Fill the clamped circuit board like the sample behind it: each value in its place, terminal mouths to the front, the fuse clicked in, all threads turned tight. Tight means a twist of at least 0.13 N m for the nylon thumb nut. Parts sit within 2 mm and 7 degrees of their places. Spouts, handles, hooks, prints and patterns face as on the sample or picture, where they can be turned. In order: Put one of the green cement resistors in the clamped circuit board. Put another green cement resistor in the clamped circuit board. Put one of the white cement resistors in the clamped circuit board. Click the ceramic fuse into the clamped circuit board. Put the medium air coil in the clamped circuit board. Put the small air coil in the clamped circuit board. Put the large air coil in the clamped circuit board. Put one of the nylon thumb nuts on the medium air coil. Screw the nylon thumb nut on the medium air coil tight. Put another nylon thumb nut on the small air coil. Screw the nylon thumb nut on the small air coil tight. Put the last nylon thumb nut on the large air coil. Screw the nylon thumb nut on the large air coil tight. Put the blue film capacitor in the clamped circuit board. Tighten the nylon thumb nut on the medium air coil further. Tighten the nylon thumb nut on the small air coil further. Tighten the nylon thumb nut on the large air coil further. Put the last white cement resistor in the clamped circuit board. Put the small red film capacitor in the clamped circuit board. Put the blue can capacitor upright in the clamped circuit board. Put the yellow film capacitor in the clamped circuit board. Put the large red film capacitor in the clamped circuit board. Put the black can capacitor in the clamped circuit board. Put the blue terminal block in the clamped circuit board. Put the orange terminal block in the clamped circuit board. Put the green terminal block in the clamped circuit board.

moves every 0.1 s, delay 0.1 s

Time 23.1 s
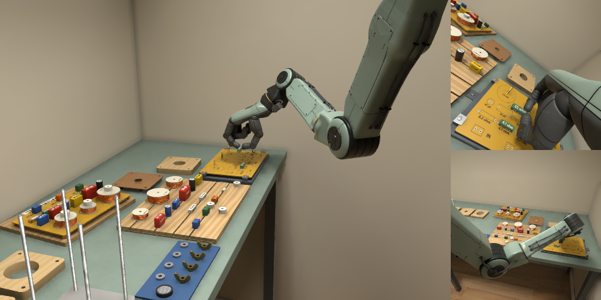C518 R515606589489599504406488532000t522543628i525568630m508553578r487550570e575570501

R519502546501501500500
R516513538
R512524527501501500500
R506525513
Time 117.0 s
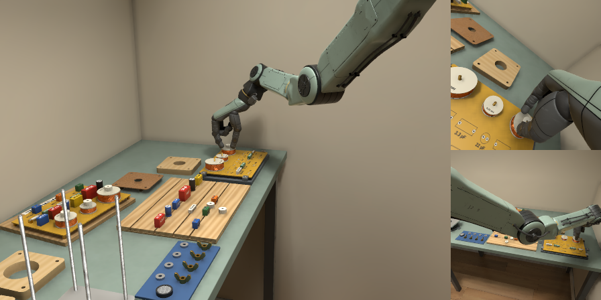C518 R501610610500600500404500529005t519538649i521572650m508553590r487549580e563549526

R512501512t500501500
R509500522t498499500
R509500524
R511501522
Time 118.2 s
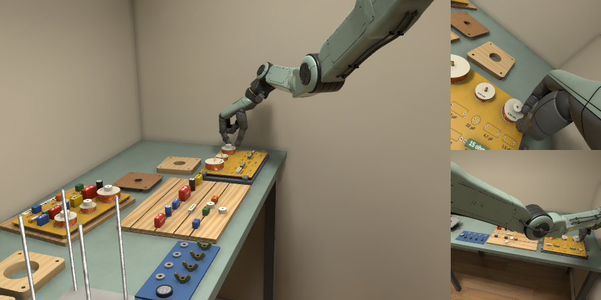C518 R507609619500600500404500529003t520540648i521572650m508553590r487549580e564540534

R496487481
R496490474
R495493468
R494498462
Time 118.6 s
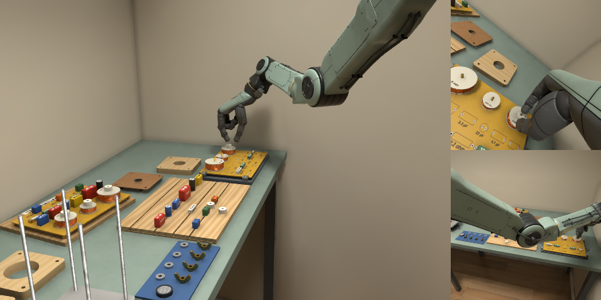C518 R506603610500600501404500529003t520540648i521572650m508553590r487549580e565552523

R493501457
R492501453
R492500450
R492500449
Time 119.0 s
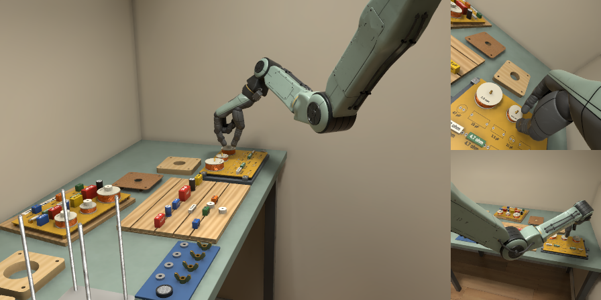C518 R503603591500600501404500529003t520540648i521572650m508553590r487549580e567565507

R492501449
R492501449
R492501449
R491500449
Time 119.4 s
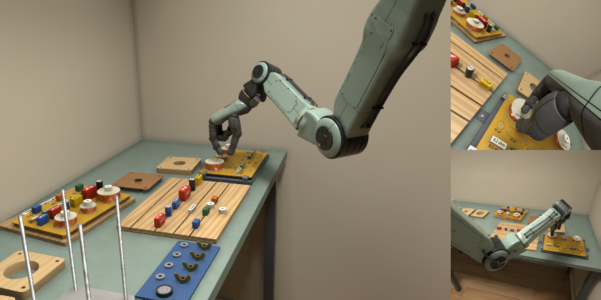C518 R500603571500600501404500529003t520540648i521572650m508553590r487549580e569572494

R492500450
R492501450
R492501450
R492500450
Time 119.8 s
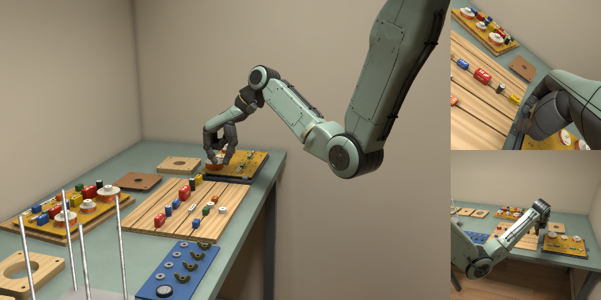C518 R496603549500600501404500529003t520540648i521572650m508553590r487549580e573577479

R492500451
R492500450
R493501452
R493502456
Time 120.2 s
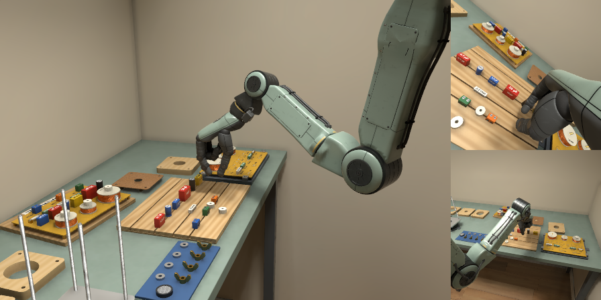C518 R493603526500600501404500529003t520540648i521572650m508553590r487549580e579580466

R494505464
R497509477
R498510488
hold
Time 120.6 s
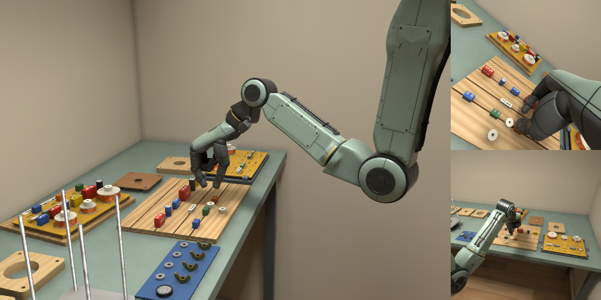C518 R490606510500600500404500529003t520540648i521572650m508553590r487549580e585581459

hold
hold
R500500500
R500502500t499496500i499504500
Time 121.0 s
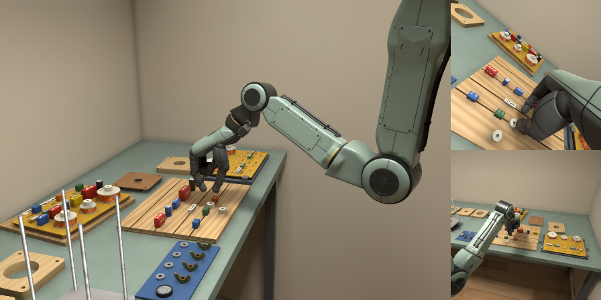C518 R490607509500600500404500529003t520540648i521572650m508553590r487549580e585581459

R501506500t500493500i499507500
R501510500
R501514500t500496500
R500516500
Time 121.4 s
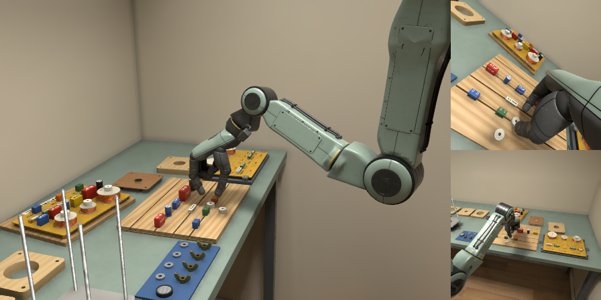C518 R490610509500600500404500529013t520534649i520578650m508553590r487549580e586581458

R500515500
R500513500
R501509500
R500505500
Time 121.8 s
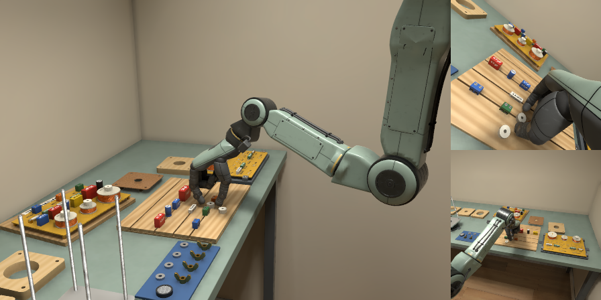C518 R491617509500600500404500529014t519533648i520579650m508553590r487549580e588581457

hold
hold
R500500500
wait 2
R501500500
hold
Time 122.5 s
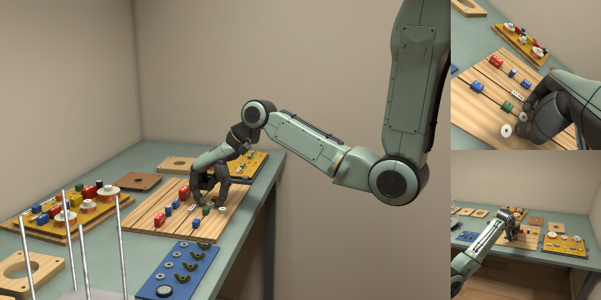C518 R491617509500600500404500529014t519533649i520579650m508553590r487549580e588581456

hold
Rt500501500
Rt500505500i500497500
hold
Rt500504500i500496500
Rt500504500i501496500
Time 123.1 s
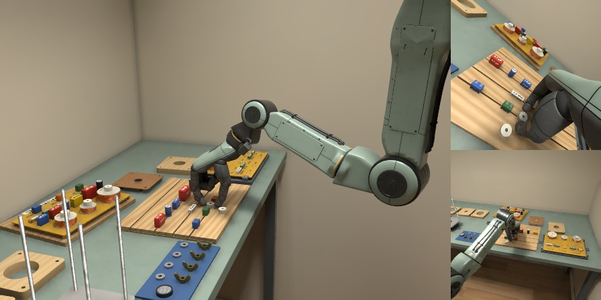C518 R491617509500600500404500529008t520537649i521577650m508553590r487549580e588581456

hold
Rt500500499i500499500
Rt500503499i500496499m500500498r500500498
Rt500504499m500499496r500500496
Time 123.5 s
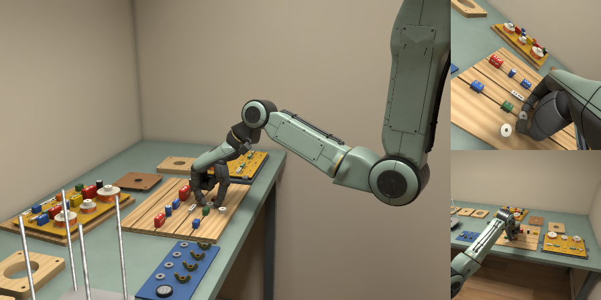C518 R491617509500600500404500529007t520538648i521575650m508553590r487549580e588581456

hold
Rt500505499i500496499m500500496r500500496
Rm500500496r500500497
Ri501495499m500500496r500501497
